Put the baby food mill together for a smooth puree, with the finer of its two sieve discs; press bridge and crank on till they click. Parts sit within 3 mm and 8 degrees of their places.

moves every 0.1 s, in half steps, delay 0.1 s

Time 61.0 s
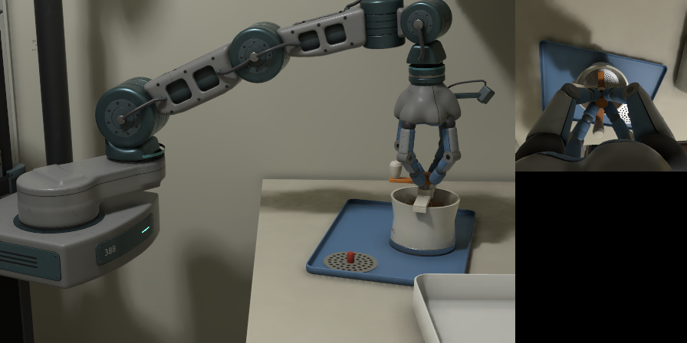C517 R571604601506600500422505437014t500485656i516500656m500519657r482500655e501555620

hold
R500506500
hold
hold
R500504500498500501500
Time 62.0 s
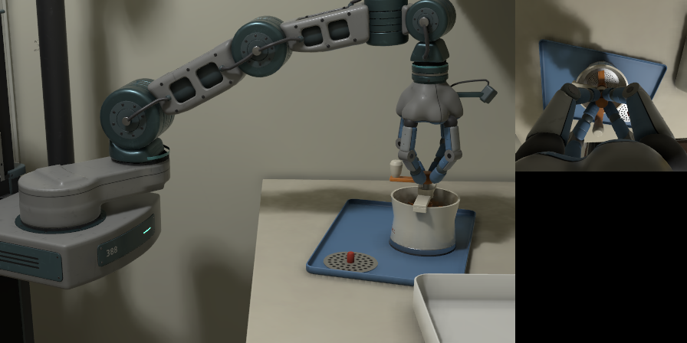C517 R572603601504600500422503437015t500485656i516500656m500519657r482500656e501551619

R502490499i480500489m500476487r519500490
R500488500
R499488498
R499488498t500514492i479500488m500475486r520500489
R500500500t500516490i476500485m500471483r523500486
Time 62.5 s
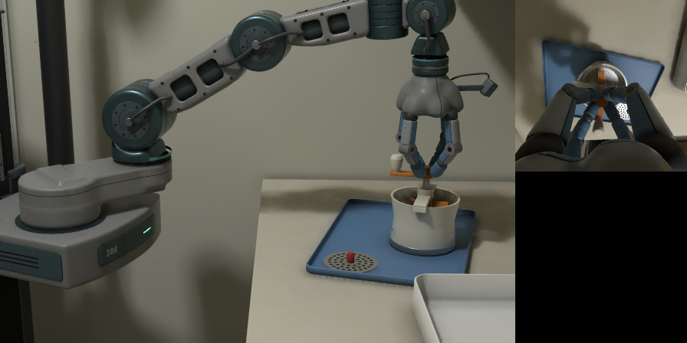C517 R572600601504600500422503437016t500485657i517500657m500519658r482500656e501549618

Ri476500486
Rt500516491
Rr523500487
hold
hold
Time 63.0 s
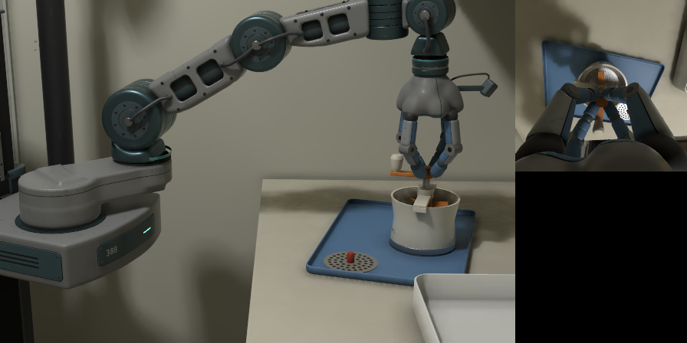C517 R572600601504600500422503437015t500485656i517500657m500519658r482500656e501549618

R499508498t500518491i473500484m500469481r526500485
R499518498t500518489i472500482m500467479r527500483
R500516500t500513493i480500488m500474485r520500489
Ri481500489m500475486r519500489
Rt500513494
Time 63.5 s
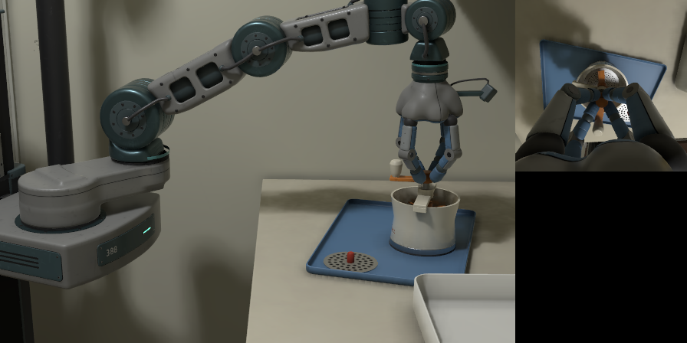C517 R572603601504600500422503437015t500485656i516500657m500519658r482500656e501552619

hold
hold
hold
Rt500507497i490500495m500487494r510500495
Rt500500499i499500500m500499500r501500500
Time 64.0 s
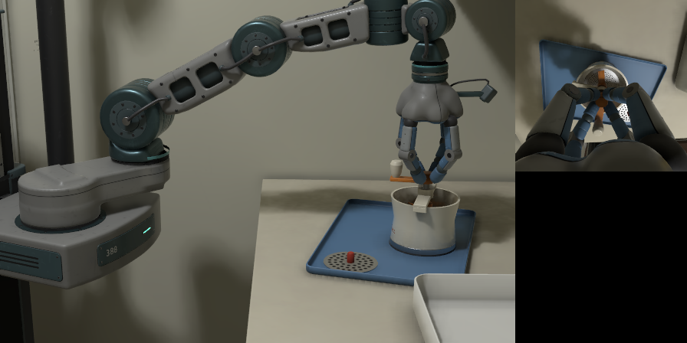C517 R572603601504600500422503437016t500485657i517500657m500519658r482500656e501551619

Rt500498500i502500500m500502500r498500500
Rt500496500i504500500m500504500r496500500
Rt500488500i510500499m500510499r489500500
Rt500477499i522500499m500521498r475500500
Rt500481500i518500500m500517499r482500501
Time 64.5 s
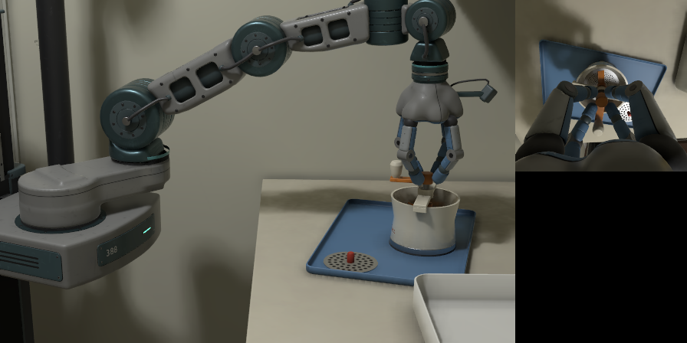C517 R572603601504600500422503437032t500476657i524500657m500526658r475500657e501551619

Rt500489500m500510499r490500500
Rr499500500
hold
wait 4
Re505496504
hold
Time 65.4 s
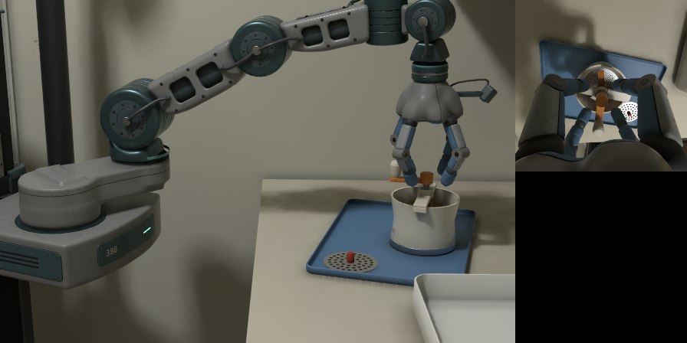C517 R572603601504600500422503437060t500461657i539500657m500540657r461500657e501551619

hold
hold
hold
hold
Re508494502
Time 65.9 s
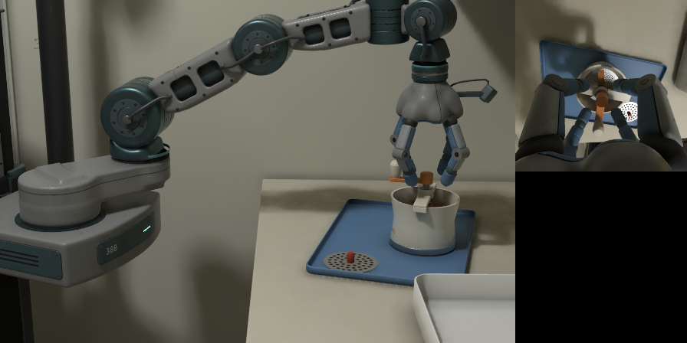C517 R572603601504600500422503437060t500461657i539500657m500540657r461500657e501551619

hold
Re514496501
Re518496499
Re523496496
Re530496492
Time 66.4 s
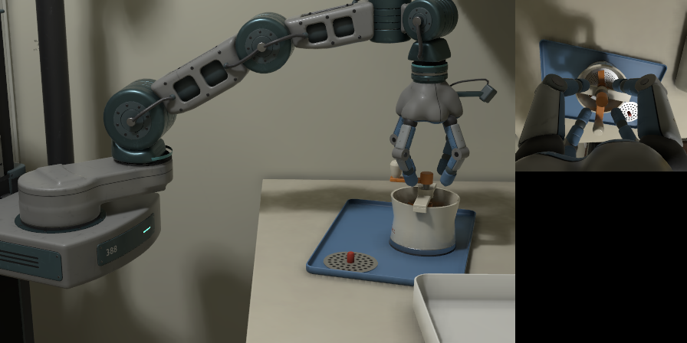C517 R572603601504600500422503437060t500461657i539500657m500540657r461500657e502550620

Re533496490
Re533496490
Re533496490
Re533496490
Re533496490
Re533496490
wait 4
Re512500500
Re513498499
Re522498499
R500502500500500500500e520498495
Re521498492
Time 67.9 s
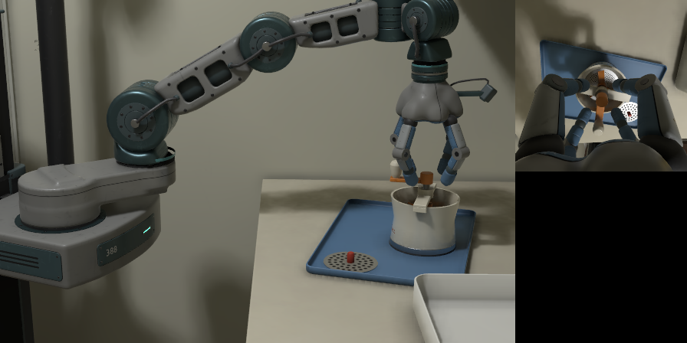C517 R572603600504600500422504437060t500461657i539500657m500540657r461500657e504550620

hold
Re514498488
hold
R501500497e511498480
Re510500478
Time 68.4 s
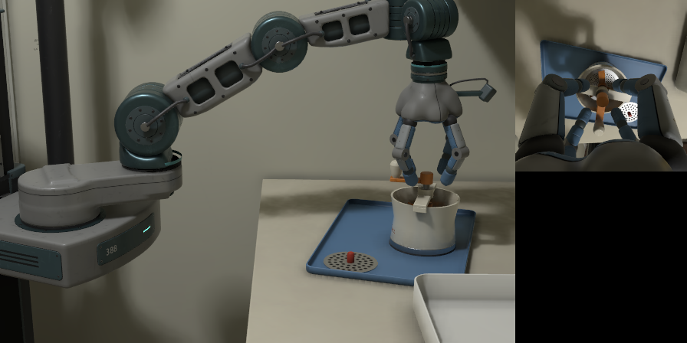C517 R572603601505600500422504437060t500461657i539500657m500540657r461500657e508549618

Re508498474
Re505500476
Re499500475
Re497500474
Re494500474
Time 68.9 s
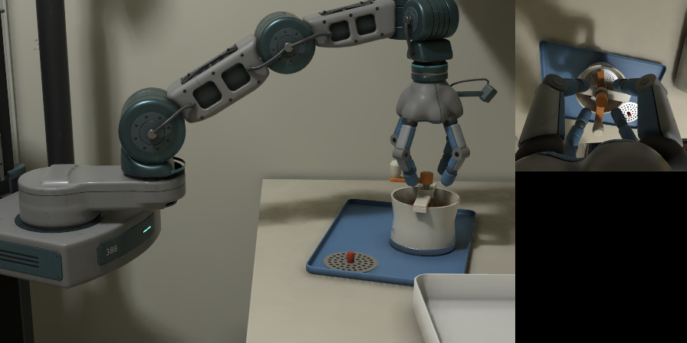C517 R572603601504600500422503437060t500461657i539500657m500540657r461500657e510549612

Re492502475
Re489502474
Re488502475
Re485502474
Re485502474
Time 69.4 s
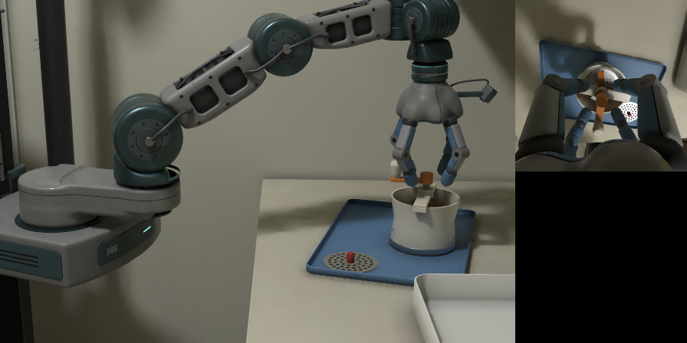C517 R572603600504600500422503437060t500461657i539500657m500540657r461500657e507549605

Re486502476
R500496500501500497500e484502477
R499488503500498493500e479502480
R495476507501498486500
R489464509500496477500
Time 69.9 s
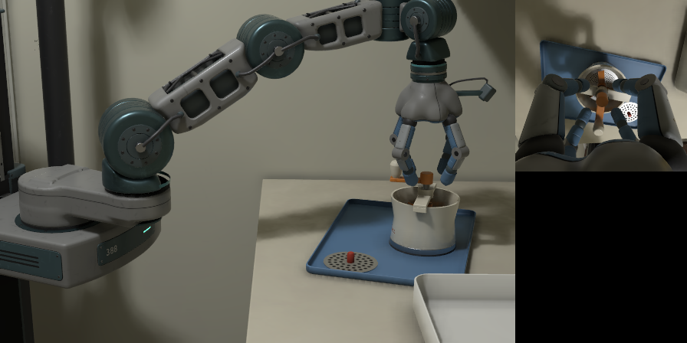C517 R572602601506600500423504437060t500461657i539500657m500540657r461500657e503549599

R480458509497496471500
R466452506498496469500
R453448507497494467500e414510479
R438446501497494467500
R431446496497494467500e383512478
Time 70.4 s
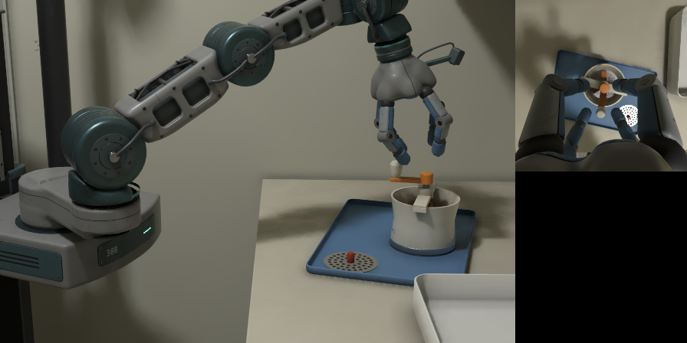C517 R567592602529596499427521435060t500461657i539500657m500540657r461500657e488551595

R436456498497494471500e389514484
R442466496498496476500e406522494
R459478496499498482500e434520501
R474486499500498488500e454516501
R487492498
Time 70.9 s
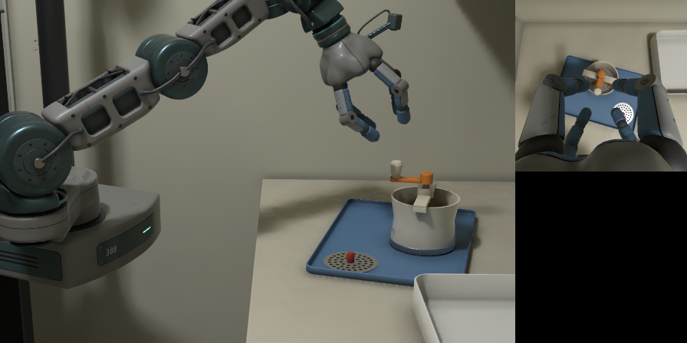C517 R551580601554584498439538431060t500461657i539500657m500540657r461500657e462556592

hold
hold
hold
hold
hold
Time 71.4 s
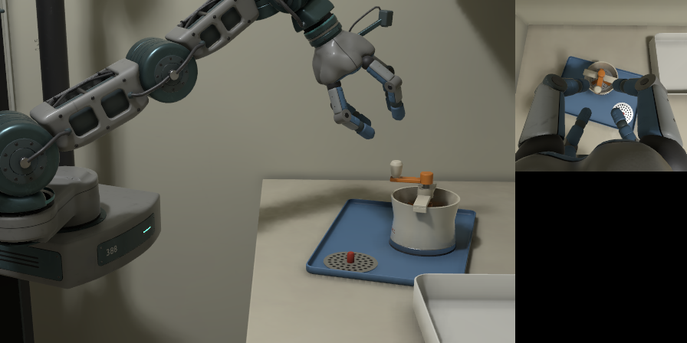C517 R550579601556583499440540431060t500461657i539500657m500540657r461500657e460557592

hold
hold
hold
hold
hold
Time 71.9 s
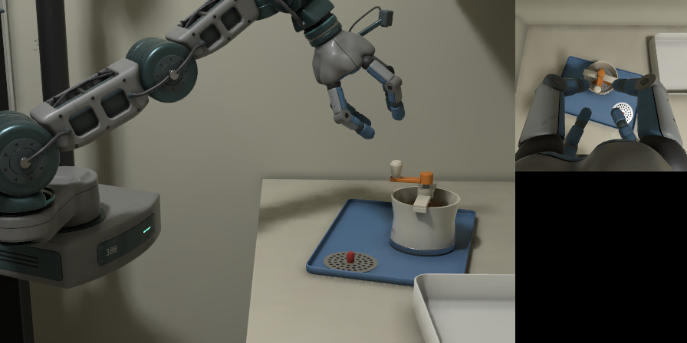C517 R550579601556583499440540431060t500461657i539500657m500540657r461500657e460557592

hold
hold
hold
hold
hold
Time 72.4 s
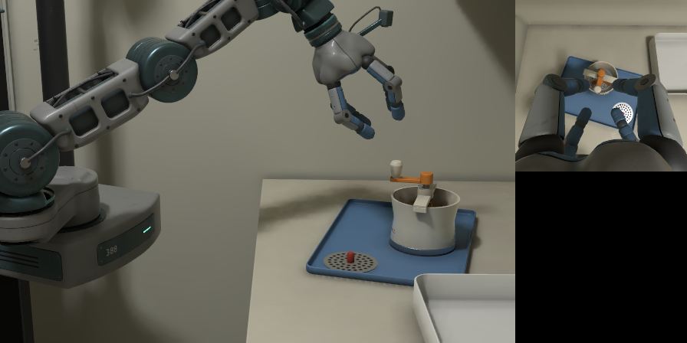C517 R550579601556583499440540431060t500461657i539500657m500540657r461500657e460557592

done
